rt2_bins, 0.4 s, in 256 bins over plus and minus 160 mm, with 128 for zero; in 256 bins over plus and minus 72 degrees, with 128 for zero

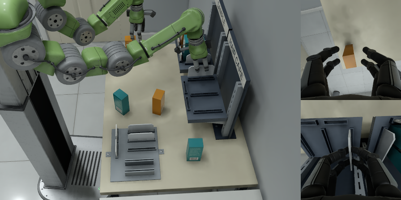R 642 102 224, 25 2 -97, -12 99 -1, 0, tips 18 -7 146, 18 6 146, -18 6 145, -18 -6 146. L 342 398 149, 1 -1 -100, -8 -100 1, 57, tips 18 37 147, 18 -37 146, -18 -37 146, -18 36 147. Base. Camera 501 -847 1158, -5 63 -78, 100 7 -1

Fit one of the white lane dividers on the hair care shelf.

0 131 131 126 128 128 128 255 128 128 128 128 128 128 128 128 128 128 128 128 101 132 120 129 128 141 138 128 128 128 128 128 128 128 128 128 128 128 128 128 128 128
